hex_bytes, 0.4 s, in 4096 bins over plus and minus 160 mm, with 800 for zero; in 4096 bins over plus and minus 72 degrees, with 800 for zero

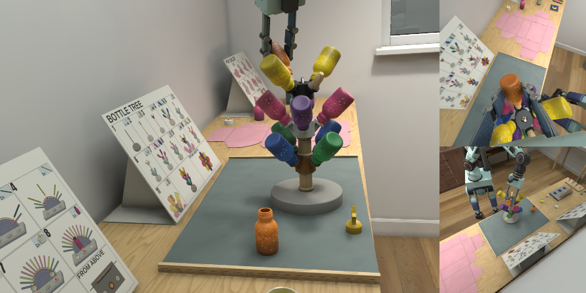R 129 100 1073, -1 89 46, 92 -17 35, 43. Base. Camera 458, -2 28 96, 100 8 0

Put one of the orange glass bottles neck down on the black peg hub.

72A7F88708007F57FCC31800800800
